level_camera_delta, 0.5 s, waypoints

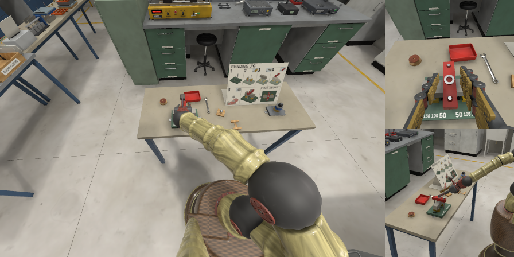R -55 627 544, -4 61 79, 100 -1 6, 46. Base. Camera 1558, 0 86 52, 100 0 0

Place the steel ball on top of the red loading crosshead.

R567484505480521501504 B500500500
